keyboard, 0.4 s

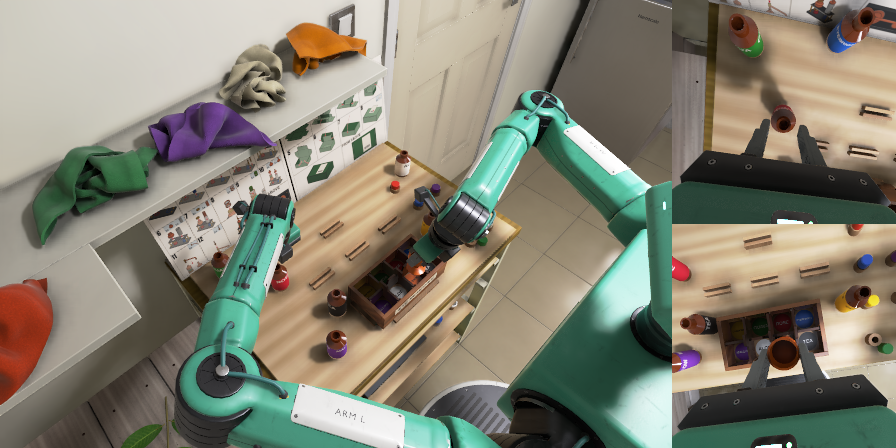R 166 803 540, -23 94 25, 73 -1 68, 42. L -164 834 547, -12 99 12, 73 0 68, 41. Base. Camera 953, -2 79 62, 100 3 0

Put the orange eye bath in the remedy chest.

R> d1 f7 s1 x8
